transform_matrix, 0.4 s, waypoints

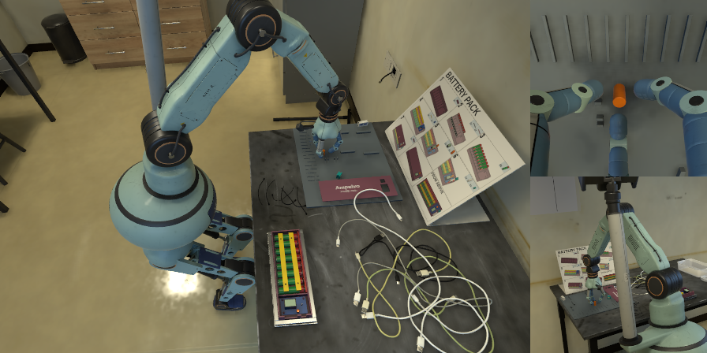R 434 142 36, 0 0 -100, 50 87 0, 33, tips 0 -25 146, 21 12 147, -22 12 147. Base. Camera 213 -659 880, 1 64 -77, 100 -6 -5
matrix: -0.865 0.501 -0.003 0.434 0.501 0.865 -0.001 0.142 0.002 -0.002 -1.000 0.036; gripper: 0.033; thumb: 0.000 -0.025 0.146; index: 0.021 0.012 0.147; middle: -0.022 0.012 0.147
base: 0.000 0.000 0.000

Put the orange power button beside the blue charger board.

matrix: -0.865 0.501 -0.003 0.434 0.501 0.865 -0.001 0.142 0.002 -0.002 -1.000 0.035; gripper: 0.006; thumb: 0.000 -0.012 0.147; index: 0.009 0.005 0.146; middle: -0.010 0.006 0.147
